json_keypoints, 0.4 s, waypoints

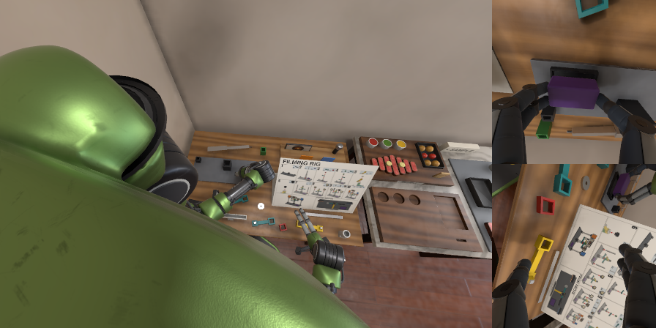R 311 -111 138, 50 49 -71, 28 68 68, 126, tips 0 -75 146, 12 74 147, -12 74 147. L 381 240 61, 23 14 -96, -50 87 0, 64, tips 0 39 145, 12 -42 146, -12 -42 146. Base. Camera 81 36 962, 35 25 -90, 58 -81 0
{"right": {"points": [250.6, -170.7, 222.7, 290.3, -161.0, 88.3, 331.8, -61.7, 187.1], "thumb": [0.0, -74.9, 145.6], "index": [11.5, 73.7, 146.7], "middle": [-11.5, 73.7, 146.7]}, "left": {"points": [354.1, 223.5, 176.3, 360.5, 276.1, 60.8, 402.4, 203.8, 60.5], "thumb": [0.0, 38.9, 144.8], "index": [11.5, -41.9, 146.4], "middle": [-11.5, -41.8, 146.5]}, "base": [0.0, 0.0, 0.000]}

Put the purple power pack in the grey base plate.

{"right": {"points": [250.8, -170.8, 222.6, 290.5, -161.1, 88.1, 332.0, -61.8, 187.0], "index": [11.5, 73.6, 146.8], "middle": [-11.5, 73.6, 146.8]}, "left": {"points": [353.7, 222.6, 162.5, 364.0, 269.2, 47.2, 398.6, 209.7, 46.8], "thumb": [0.0, 10.1, 137.8], "index": [11.5, -18.2, 142.6], "middle": [-11.5, -18.2, 142.6]}, "base": [0.0, 0.1, 0.000]}
